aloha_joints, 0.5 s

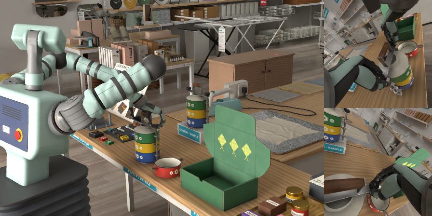R joints 121 57 -110 119 -138 98 -63, 505 -172 185, 17 11 -98, 57 -82 0, 21, tips 11 23 104, 18 57 105, 3 54 105. L joints 112 44 -100 90 122 -38 24, 530 -32 185, -16 -12 -98, -63 78 1, 21, tips 14 -21 105, 18 -54 106, 3 -55 105. Torso joints 221. Base. Camera -775 -1477 812, 68 67 -29, 69 -72 -4
[1.948, 0.760, -1.742, 1.577, 2.135, -0.660, 0.420, 0.26, 0.014, -0.021, 0.105, 0.018, -0.054, 0.106, 0.003, -0.055, 0.105, 2.113, 0.988, -1.925, 2.079, -2.404, 1.717, -1.096, 0.25, 0.011, 0.023, 0.104, 0.018, 0.057, 0.105, 0.003, 0.054, 0.105, 0.221, 0.000, 0.000, 0.000]

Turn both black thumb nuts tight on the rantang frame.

[1.941, 0.759, -1.733, 1.572, 2.144, -0.670, 0.403, 0.40, 0.013, -0.016, 0.105, 0.018, -0.061, 0.105, 0.003, -0.061, 0.105, 2.113, 0.989, -1.925, 2.081, -2.402, 1.719, -1.094, 0.35, 0.011, 0.019, 0.104, 0.018, 0.060, 0.105, 0.003, 0.060, 0.105, 0.221, 0.000, 0.000, 0.000]
